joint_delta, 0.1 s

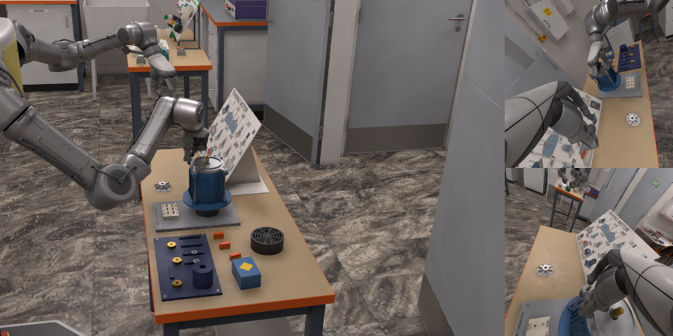R joints 43 12 -40 96 48 -77 3, 611 84 189, -12 9 -99, 50 87 2, 8, tips 17 34 122, 18 68 124, 7 47 75, -11 44 66. L joints 19 66 -6 123 83 -76 -10, 547 355 307, 1 0 -100, -62 78 0, 8, tips 17 -34 123, 18 -68 124, 7 -47 80, -11 -44 71. Torso joints 851. Base. Camera 413 -1610 963, 21 88 -43, 98 -22 4

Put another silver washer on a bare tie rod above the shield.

R501500501501501498501499t500500500i500500500m500500504r500500504 L500500500500500500500499t499500500i500500500m500500500r500500500 B500500500
